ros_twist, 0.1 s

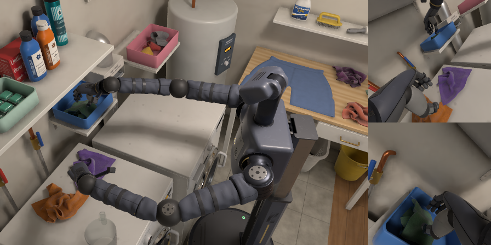R 844 -220 1130, 31 -9 -95, 91 -26 33, 36, tips 15 21 124, 21 73 125, 4 73 125, -12 73 122, -28 75 109. L 746 132 1033, 11 -27 -96, -61 74 -28, 44, tips 15 -17 124, 21 -76 126, 4 -76 126, -13 -76 122, -28 -78 110. Base. Camera 334 937 2224, 1 -70 -71, -100 -8 6

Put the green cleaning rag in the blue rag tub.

right_twist: {linear: {x: -0.033, y: 0.013, z: 0.113}, angular: {x: -0.08, y: -0.27, z: 0.00}}
right_gripper: {position: 0.041}
right_thumb: {thumb_x: 0.000, thumb_y: 0.000, thumb_z: 0.000}
right_index: {index_x: 0.000, index_y: 0.000, index_z: 0.000}
right_middle: {middle_x: 0.000, middle_y: 0.000, middle_z: 0.000}
right_ring: {ring_x: 0.000, ring_y: 0.000, ring_z: 0.000}
right_little: {little_x: 0.000, little_y: 0.000, little_z: 0.000}
left_twist: {linear: {x: 0.000, y: 0.000, z: 0.000}, angular: {x: 0.00, y: 0.00, z: 0.00}}
left_gripper: {position: 0.044}
left_thumb: {thumb_x: 0.000, thumb_y: 0.000, thumb_z: 0.000}
left_index: {index_x: 0.000, index_y: 0.000, index_z: 0.000}
left_middle: {middle_x: 0.000, middle_y: 0.000, middle_z: 0.000}
left_ring: {ring_x: 0.000, ring_y: 0.000, ring_z: 0.000}
left_little: {little_x: 0.000, little_y: 0.000, little_z: 0.000}
cmd_vel: {linear: {x: 0.000, y: 0.000}, angular: {z: 0.00}}
